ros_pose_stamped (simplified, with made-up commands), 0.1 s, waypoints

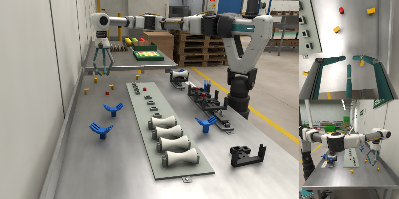R 509 -591 65, -1 1 -100, 33 -94 -1, 27, tips 0 -20 200, 17 10 199, -17 10 199. Base. Camera 1278 548 438, -66 -66 -37, -71 70 2
pose: {position: {x: 0.5094, y: -0.5907, z: 0.0649}, orientation: {x: -0.986, y: -0.170, z: 0.003, w: 0.007}}
gripper: {position: 0.0271}
thumb: {thumb_x: 0.0000, thumb_y: -0.0200, thumb_z: 0.1996}
index: {index_x: 0.0169, index_y: 0.0102, index_z: 0.1994}
middle: {middle_x: -0.0173, middle_y: 0.0102, middle_z: 0.1995}
base: {forward: 0.0000, left: 0.0000, turn_left: 0.000}

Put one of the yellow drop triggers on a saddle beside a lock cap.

pose: {position: {x: 0.5285, y: -0.6419, z: 0.0554}, orientation: {x: -0.991, y: -0.131, z: 0.001, w: 0.000}}
gripper: {position: 0.0265}
thumb: {thumb_x: 0.0000, thumb_y: -0.0198, thumb_z: 0.1996}
index: {index_x: 0.0173, index_y: 0.0102, index_z: 0.1993}
middle: {middle_x: -0.0176, middle_y: 0.0105, middle_z: 0.1994}
base: {forward: 0.0000, left: -0.0002, turn_left: 0.000}
